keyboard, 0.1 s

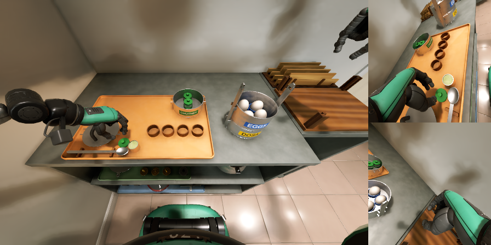R 453 145 366, 0 100 -1, -26 1 97, 15, tips 15 26 125, 15 68 126, 6 43 74, -10 40 66, -22 39 60. L -240 374 240, -3 100 -2, -71 -3 -71, 22, tips 15 -29 124, 24 -65 126, 6 -66 126, -10 -40 66, -21 -39 60. Base. Head 0 42. Camera 1242, 0 79 61, 100 0 0

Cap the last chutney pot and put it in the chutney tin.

R> x1 L> f12 s2
